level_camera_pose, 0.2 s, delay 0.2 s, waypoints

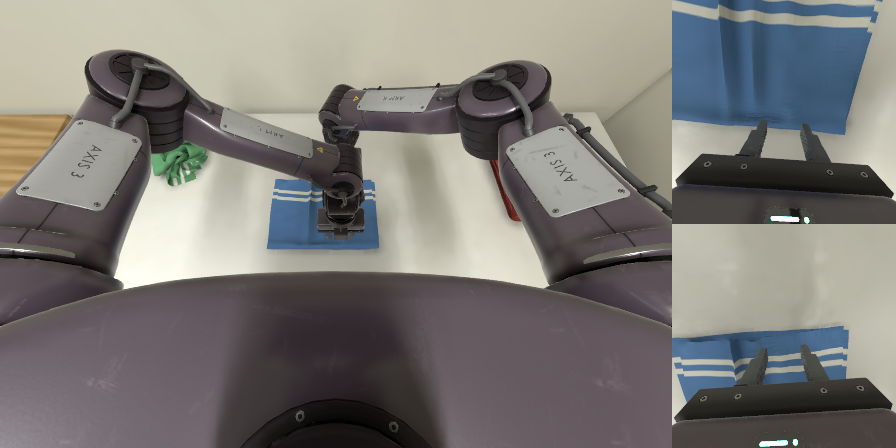R 12 651 447, 0 99 11, 100 0 0, 47. L 11 649 252, 0 100 0, 100 0 0, 47. Base. Head 0 66. Camera 1508, 0 92 40, 100 0 0
R503663362500599511600500500047 L503662313500600500600500500047 B500500500 E500500

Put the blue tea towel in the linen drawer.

R506662362500599511600500500047 L506662313500600500600500500047 E500499
